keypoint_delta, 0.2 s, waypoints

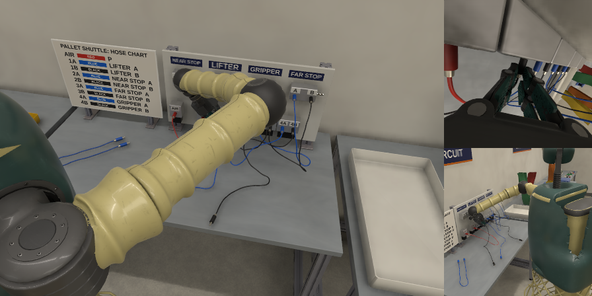R 27 756 1028, 62 79 -6, 77 -62 -15, 13. Base. Camera 1665, 2 65 76, 100 -3 0

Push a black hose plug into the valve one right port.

R502501512511492500491508504 B500500500
